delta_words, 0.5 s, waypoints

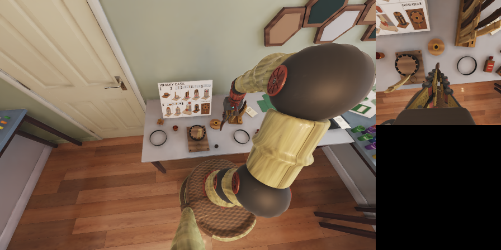R 250 693 449, 1 100 0, 100 -1 4, 6. Base. Camera 941, 0 87 50, 100 0 0

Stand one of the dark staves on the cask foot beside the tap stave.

R left 56 down 1 near 34 tipnear 1 ccw 53 close 6 B500500500
